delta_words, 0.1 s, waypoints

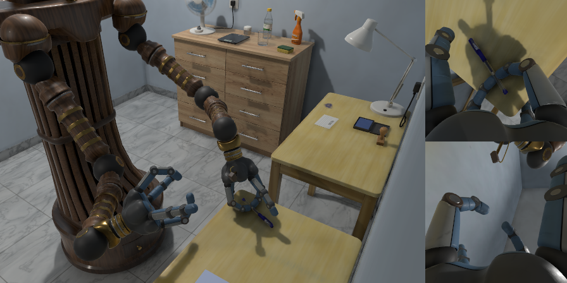R -66 573 682, 85 -36 40, -46 -86 21, 45, tips 0 -32 163, 140 0 163, 0 32 163, -146 0 158. L 133 791 821, 32 84 -44, -81 -1 -59, 5, tips 0 12 162, 116 0 177, 0 -12 162, -116 0 177. Camera 794, 0 54 84, 100 0 0

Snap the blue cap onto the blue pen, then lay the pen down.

R left 1 down 1 tipaway 0 open 1t500500500i506500494m500500500r500500500 L right 0 open 4t500503499i500500500m500498499r500500499
